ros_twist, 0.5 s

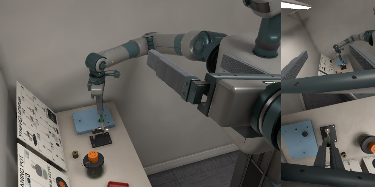R 456 -489 191, 1 -1 -100, 33 94 0, 11. L 418 240 842, 7 -98 -16, -97 -3 -24, 128. Base. Camera 629 604 1078, -26 -77 -59, -95 32 0

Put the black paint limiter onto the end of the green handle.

right_twist: {linear: {x: 0.000, y: 0.001, z: 0.000}, angular: {x: 0.01, y: 0.00, z: -1.64}}
right_gripper: {position: 0.007}
left_twist: {linear: {x: 0.000, y: 0.000, z: 0.000}, angular: {x: 0.00, y: 0.00, z: 0.00}}
left_gripper: {position: 0.128}
cmd_vel: {linear: {x: 0.000, y: 0.000}, angular: {z: 0.000}}
